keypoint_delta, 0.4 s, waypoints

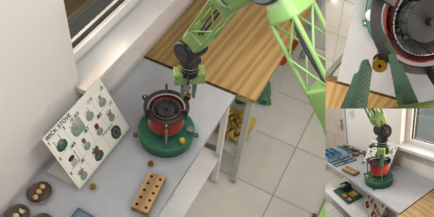R 99 1272 1174, 0 100 0, -99 0 -10, 30. Base. Camera 1445, 0 75 66, 100 0 0

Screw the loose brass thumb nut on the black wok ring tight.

R500500501477500507523500490 B500500500
